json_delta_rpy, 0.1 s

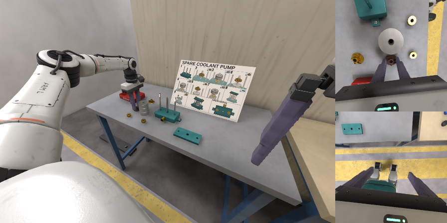R 318 -61 242, 0 0 -100, 0 -100 0, 128. L 485 593 24, 0 0 -100, -98 -17 0, 34. Base. Camera 138 56 407, 64 52 -57, 63 -78 0

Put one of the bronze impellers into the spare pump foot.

{"left": {"position": {"x": 1.4, "y": -0.2, "z": 9.0}, "rotation": {"roll": 0.4, "pitch": 0.0, "yaw": -1.8}, "grip": 0.30}}
